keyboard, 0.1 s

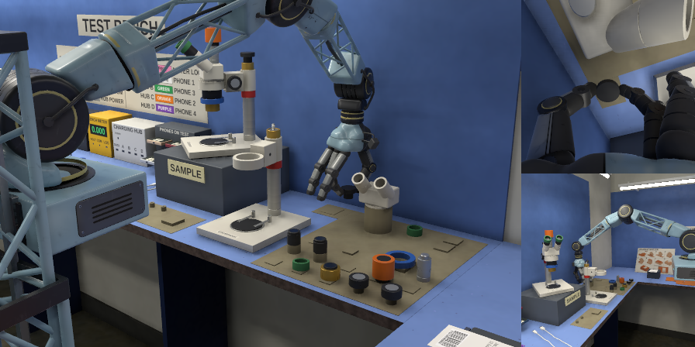R 226 514 1572, -2 100 -2, -89 -3 -45, 35, tips 0 -30 175, 30 104 172, 0 27 177, -30 99 175. Base. Camera 599, 0 29 96, 100 2 0

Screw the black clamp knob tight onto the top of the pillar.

> a5 r26 w4 e4 x15 index 0 -3 1 ring 0 -2 0
